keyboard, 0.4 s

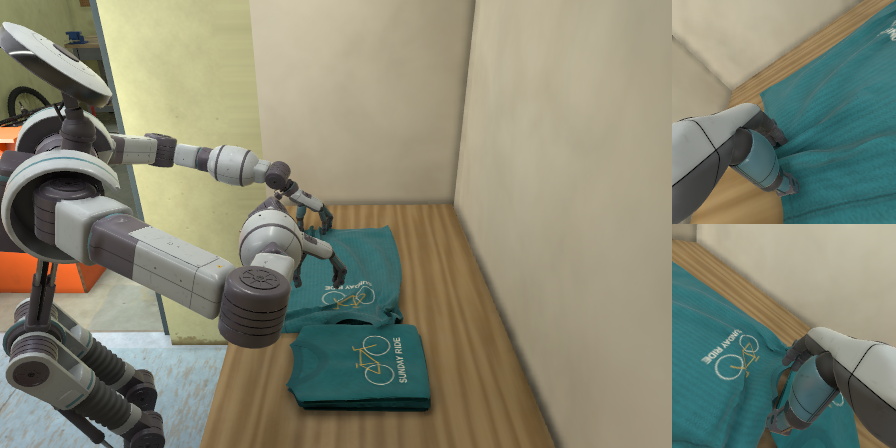R -65 838 1195, 0 100 0, 100 0 8, 86, tips 21 5 153, 30 111 155, 5 112 155. L -107 970 1725, 0 100 0, -100 0 -7, 68, tips 21 -20 157, 30 -103 157, 6 -115 155. Base. Camera 994, -1 48 88, 100 1 0

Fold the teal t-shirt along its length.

L> r1 x44 thumb 1 -19 -7 index 0 23 -5 middle 0 23 -3
